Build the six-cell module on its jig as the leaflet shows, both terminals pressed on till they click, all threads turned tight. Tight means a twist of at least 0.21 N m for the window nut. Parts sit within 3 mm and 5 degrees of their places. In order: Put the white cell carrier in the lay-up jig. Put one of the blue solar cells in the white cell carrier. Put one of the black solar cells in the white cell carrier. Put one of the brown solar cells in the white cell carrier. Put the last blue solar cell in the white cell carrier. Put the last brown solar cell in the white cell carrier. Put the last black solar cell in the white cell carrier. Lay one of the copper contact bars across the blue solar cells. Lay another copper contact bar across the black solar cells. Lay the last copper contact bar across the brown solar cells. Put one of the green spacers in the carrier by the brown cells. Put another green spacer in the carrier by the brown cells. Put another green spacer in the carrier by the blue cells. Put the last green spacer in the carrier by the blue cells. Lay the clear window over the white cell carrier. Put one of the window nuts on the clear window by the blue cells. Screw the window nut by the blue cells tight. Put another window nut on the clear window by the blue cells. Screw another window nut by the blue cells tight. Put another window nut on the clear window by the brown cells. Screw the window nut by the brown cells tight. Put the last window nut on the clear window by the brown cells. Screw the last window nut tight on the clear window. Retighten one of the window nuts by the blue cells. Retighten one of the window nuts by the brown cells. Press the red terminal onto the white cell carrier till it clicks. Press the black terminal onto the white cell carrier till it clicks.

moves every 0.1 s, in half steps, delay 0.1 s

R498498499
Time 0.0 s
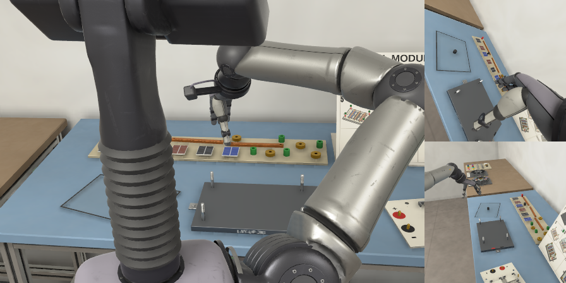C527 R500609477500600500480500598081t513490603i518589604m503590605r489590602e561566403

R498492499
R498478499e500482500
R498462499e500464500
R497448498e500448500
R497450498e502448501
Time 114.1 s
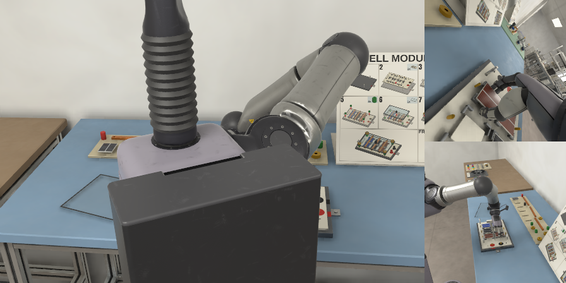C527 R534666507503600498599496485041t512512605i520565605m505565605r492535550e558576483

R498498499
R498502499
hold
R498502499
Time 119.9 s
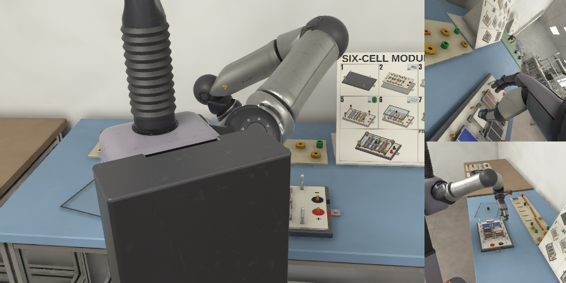C527 R514648527506600498599494491050t512508605i520570605m505570605r492534555e545570498

B564516529
B562516528
B556515526
B548512523
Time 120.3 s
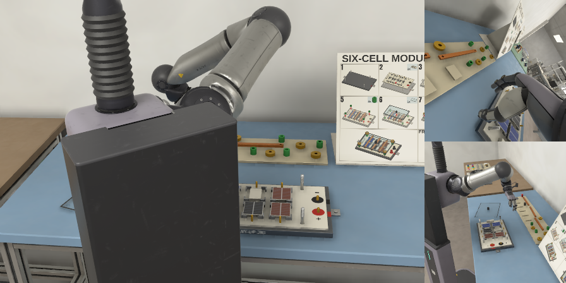C527 R488648550506600498600494499050t512508605i520570605m505570605r492534555e522571524

B537509518
B524506511
B511503505
hold
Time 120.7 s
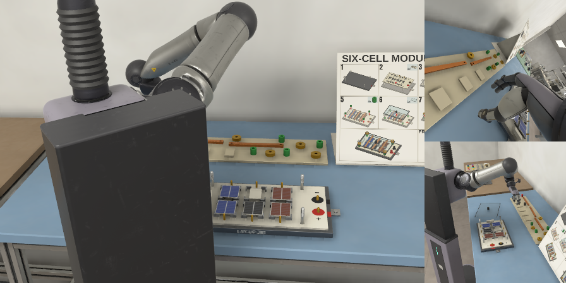C527 R476648559506600498600494503050t512508605i520570605m505570605r492534555e511571534

hold
hold
hold
hold
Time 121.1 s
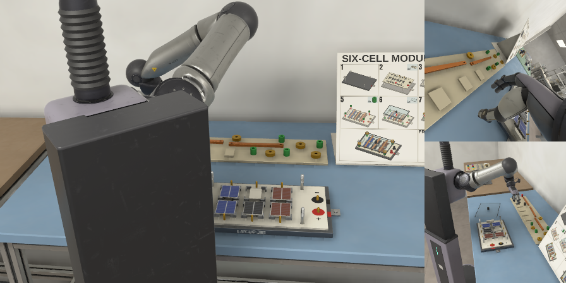C527 R477648559506600498600494503050t512508605i520570605m505570605r492534555e511571534

hold
hold
R478498507500502500500
R453498519500504500500
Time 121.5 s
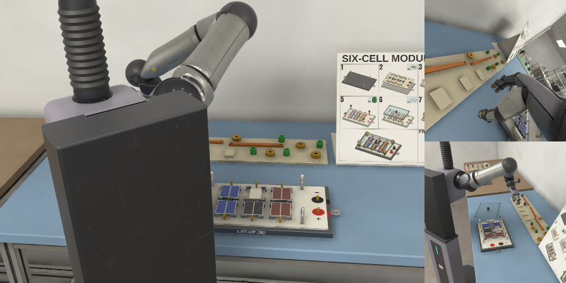C527 R475647559506600498600494503050t512508605i520570605m505570605r492534555e510570534

R416498534502508501500
R386498545502510501500
R361498552502512504500
R346500557502512504500
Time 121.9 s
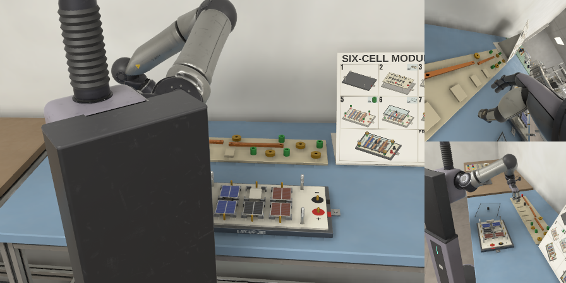C527 R462647566506600499600494498050t512508605i520570605m505570605r492534555e494568540

R340500559501512506500
R337500560502512504500
R337498560502512504500
R343502559502512504500
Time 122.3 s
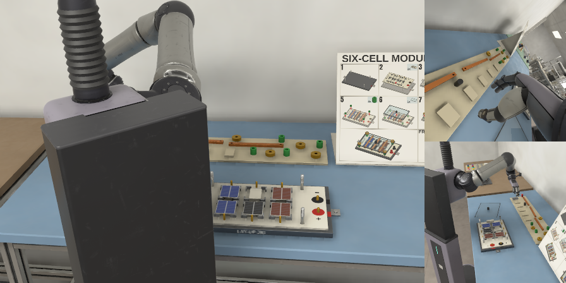C527 R437647576505600499599495491050t512508605i520570605m505570605r492534555e469572544

R359524553502512504500
R383550543502510504500
R423570527
R459572513
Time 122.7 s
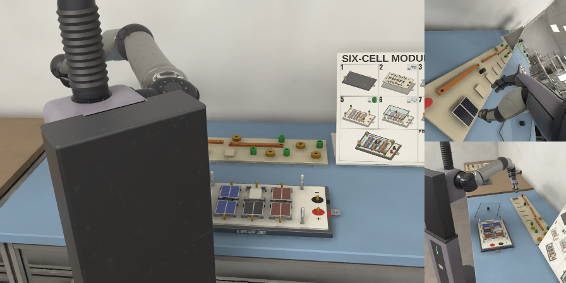C527 R417653583503600499599497485050t512508605i520570605m505570605r492534555e447586542

R488552504
hold
hold
hold
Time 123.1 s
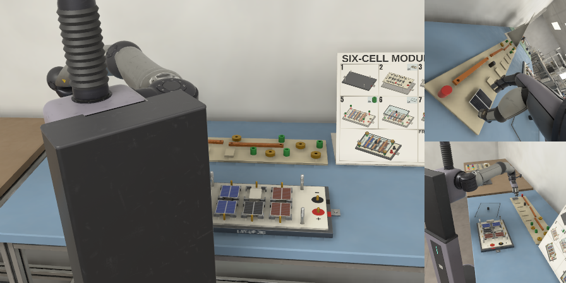C527 R415660584503600499599497485050t512508605i520570605m505570605r492534555e444592542

hold
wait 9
R503508492
R504520488500502500500
R504534488
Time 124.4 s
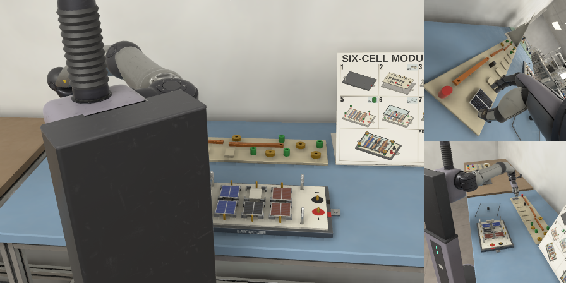C527 R416661584503600500599497485050t512508605i520570605m505570605r492534555e445592542

R502542490
R500538493
R500530493
R501518496
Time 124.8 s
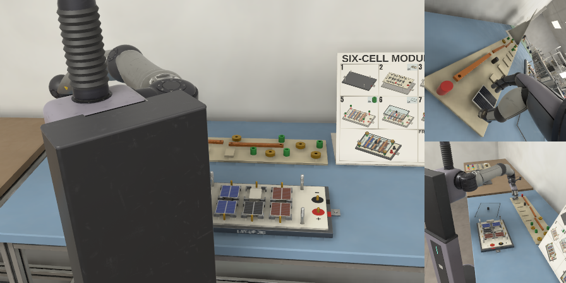C527 R416667582503600499599497484050t512508605i520570605m505570605r492534555e444595542

hold
hold
hold
hold
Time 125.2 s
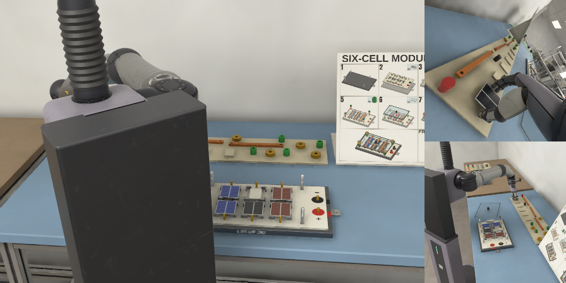C527 R416669582503600499599497484050t512508605i520570605m505570605r492534555e444596542

Rt500505500i500495500m500495500
hold
Ri500495500m500495500
Rt500499500i500495500m500495500
Rt500502500i500499500m500499500
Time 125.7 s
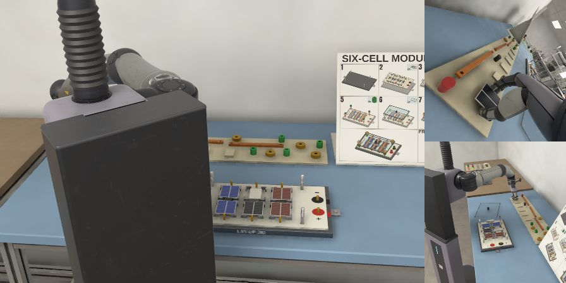C527 R416669582503600499599497484042t512510605i520564605m505564606r492534555e444596542

Rt500506500i500499500m500499500r500500498
Rt501507499m500500499
Rt501507499i499498500m500498499r500500497
Rm500497499
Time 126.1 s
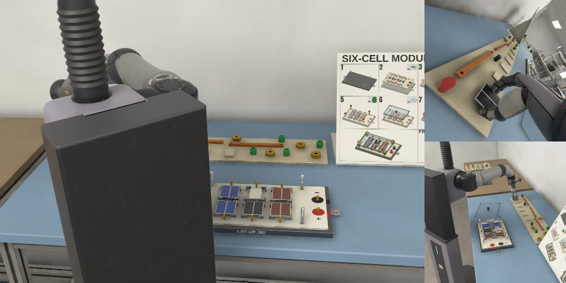C527 R416669582503600499599497484041t513512604i520565606m505566605r492534553e444596542

Rt500505500i499496500r500500498
Rr500501498
hold
hold
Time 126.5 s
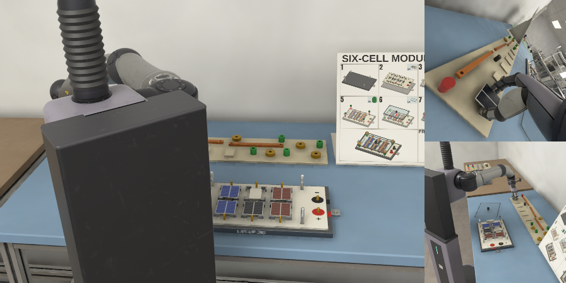C527 R416669582503600499599497484041t513512605i520565606m505565605r492535551e444596542

R499476497
R499452497
R499418497
R499396497
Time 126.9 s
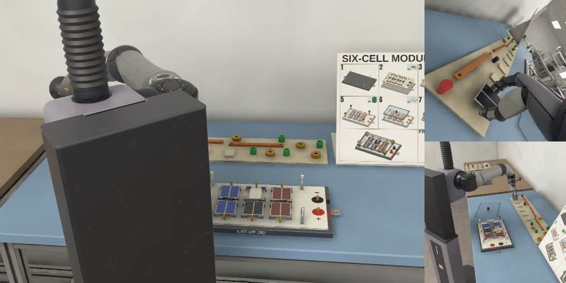C527 R416663582503600500599497484041t513511605i520565606m505565605r492535550e445592542

R499394497
R499408497
R499438497
hold
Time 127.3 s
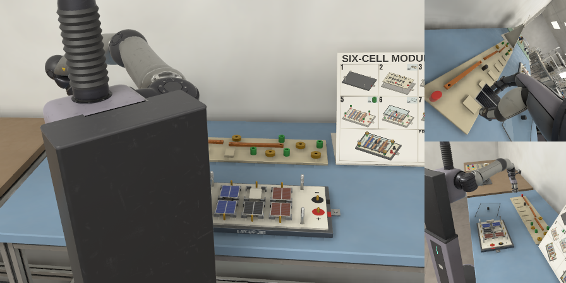C527 R416649582502600500599498484041t513511605i520565606m505565605r492535550e448584542

hold
hold
hold
hold
B497496500
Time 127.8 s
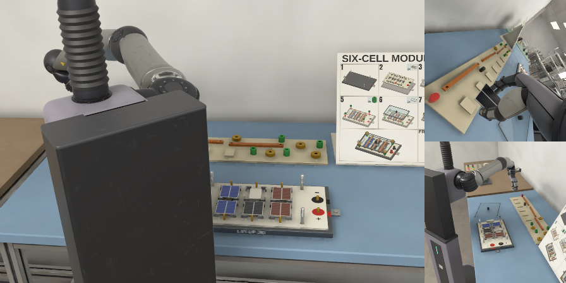C527 R416647582502600499599497484041t513511605i520565606m505565605r492535550e448583542

B492488500
B486478500
Rt499506499i501498499 B481470500
B476462501
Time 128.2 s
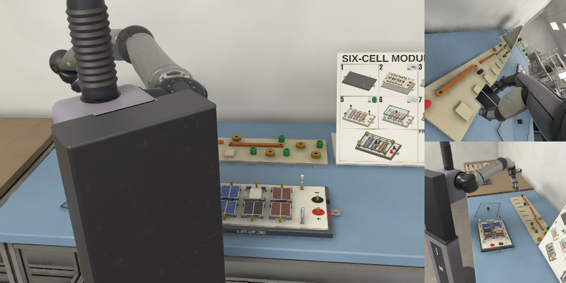C527 R425647582503600500599497484041t512512605i520565606m505565605r492535550e457583542

B472455501
B468449501
B465444500
B463441500
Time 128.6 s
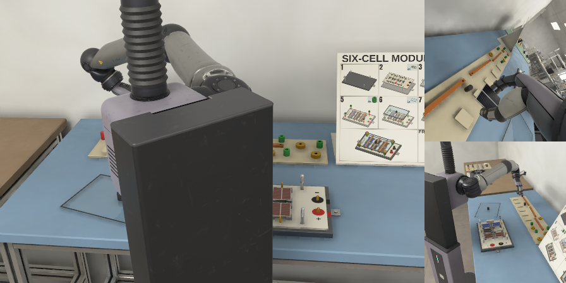C527 R448647581503600499599497484041t512512604i521565605m505565605r492535550e481583541

B462439501
Rt501506500i499497500 B461438501
B462439501
B463442500
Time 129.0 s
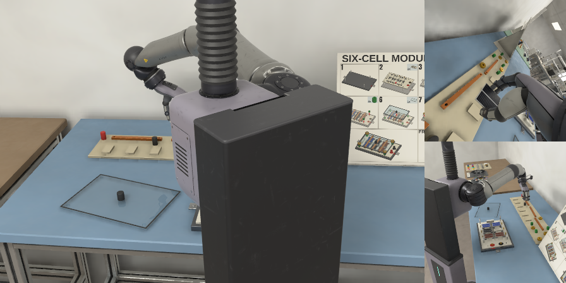C527 R478647581502600499599497484041t512512605i520565605m505565605r492535550e510583541

B466445500
B468450500
B472456501
B477463501
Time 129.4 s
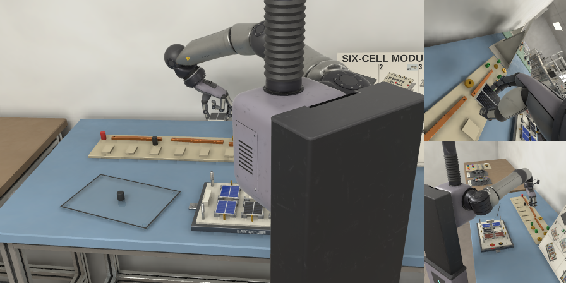C527 R505647580502600499599498484041t512512605i520565605m505565605r492535550e534583540

B482471500
B488480500
B493489500
hold
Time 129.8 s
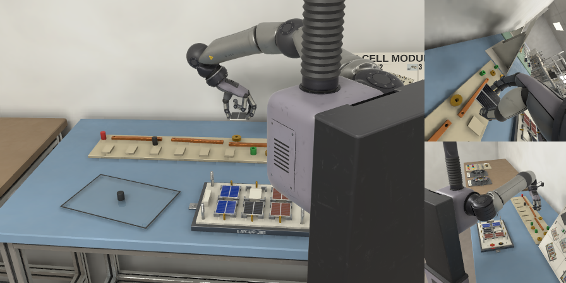C527 R513647580502600500599498484041t512512605i520565605m505565605r492535550e545583540

hold
hold
hold
Rt502506500
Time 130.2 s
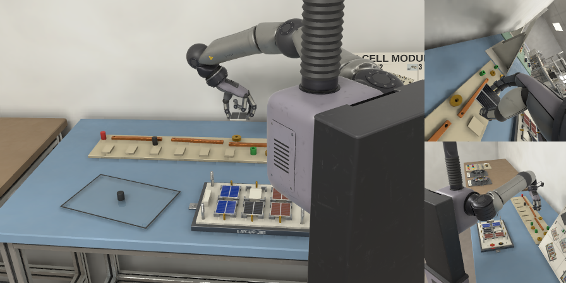C527 R513647580503600499599497484041t512512605i520565605m505565605r492535550e545583540

hold
hold
hold
R502498477
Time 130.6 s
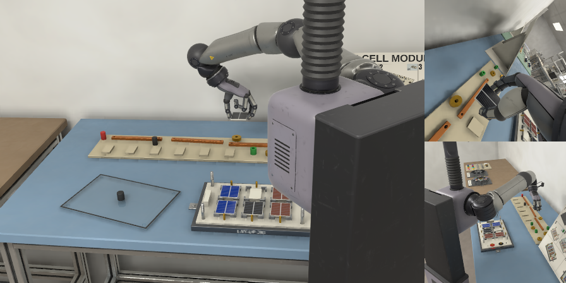C527 R513647580503600499599497484041t513512605i520565605m505565605r492535550e545583540

R504498452
R508498415t499506499
R511496389
R513498365
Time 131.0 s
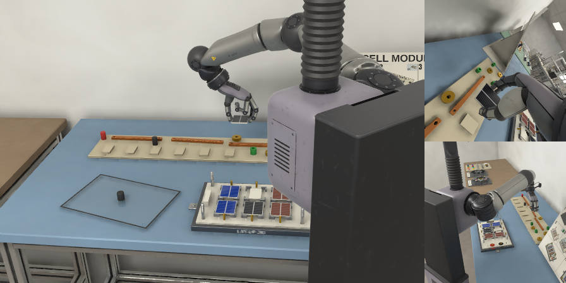C527 R514647571502600500599498485041t513512605i520565605m505565605r492535550e550578541

R515498352
R516498343
R516498340
R517498339
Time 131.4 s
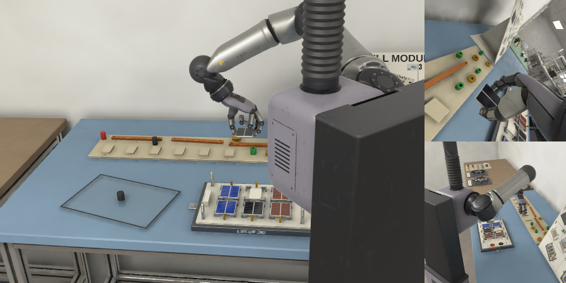C527 R516647548502600500599498485041t512512605i520565605m505565605r492535550e555571540

R517498339
R516500340
R515506345
R513532365
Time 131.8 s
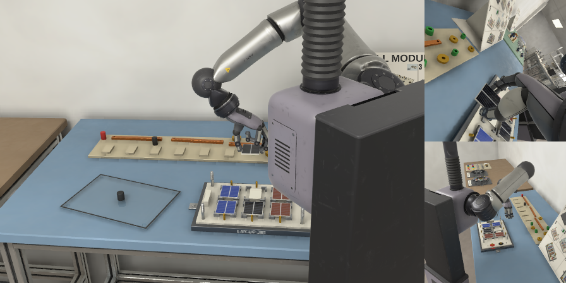C527 R518648523502600500599498485041t512512605i520565605m505565605r492535550e554566538

R510560395
R506576431
R502572465
R500550486
